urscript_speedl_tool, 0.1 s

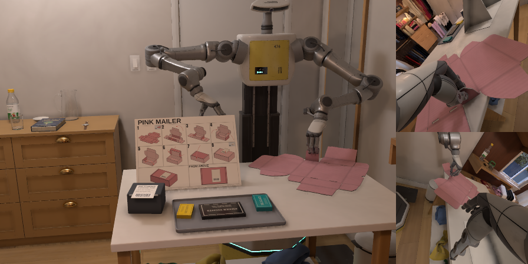R 53 441 1896, 0 100 0, 90 0 -44, 104, tips 9 -10 133, 25 113 135, 6 113 135, -11 114 131. L 522 578 1852, 1 100 2, 52 -3 85, 0, tips 17 -42 134, 23 -55 136, 6 -56 134, -11 -55 131. Base. Camera 633, -1 25 97, 100 2 0

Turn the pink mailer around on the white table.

speedl(in_tool([0.000, 0.000, 0.000, 0.00, 0.00, 0.00]), a=5) # right
rq_move(0) # right
set_thumb([0.000, 0.000, 0.000]) # right
set_index([0.000, 0.000, 0.000]) # right
set_middle([0.000, 0.000, 0.000]) # right
set_ring([0.000, 0.000, 0.000]) # right
speedl(in_tool([0.042, -0.043, 0.008, -0.02, 0.03, -0.40]), a=5) # left
rq_move(255) # left
set_thumb([0.000, 0.000, 0.000]) # left
set_index([0.000, 0.000, 0.000]) # left
set_middle([0.000, 0.000, 0.000]) # left
set_ring([0.000, 0.000, 0.000]) # left
set_base([0.000, 0.000, 0.00])
